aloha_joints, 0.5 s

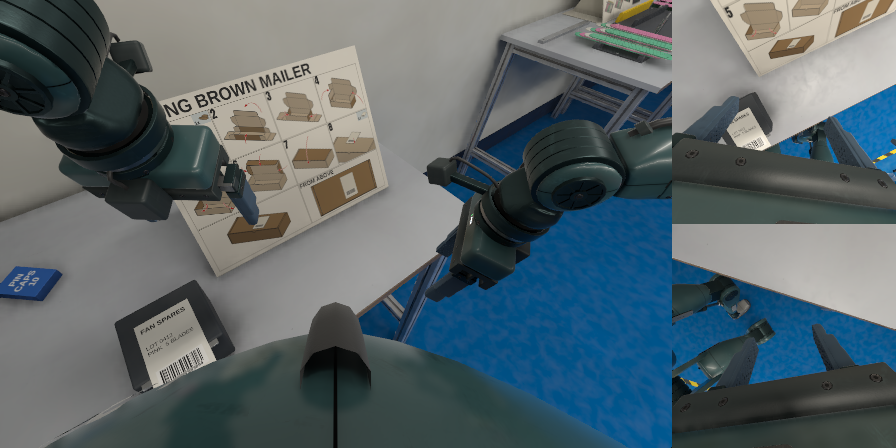R joints 109 57 -116 136 88 -60 11, 334 -149 128, 10 25 -96, 92 -39 -1, 69. L joints 123 50 -102 138 97 -81 84, 342 154 242, 30 -2 -95, -4 -100 1, 107. Torso joints 376. Base. Head 0 50. Camera 107 -1 500, 64 0 -77, 0 -100 0
[2.147, 0.874, -1.786, 2.408, 1.687, -1.420, 1.469, 0.97, 1.899, 0.996, -2.024, 2.372, 1.530, -1.052, 0.187, 0.62, 0.376, 0.000, 0.000, 0.000, -0.001, 0.873]

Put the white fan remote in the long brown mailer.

[2.146, 0.879, -1.787, 2.410, 1.685, -1.419, 1.466, 0.97, 1.899, 0.991, -2.023, 2.371, 1.530, -1.053, 0.190, 0.62, 0.376, 0.007, -0.035, -0.096, -0.001, 0.872]
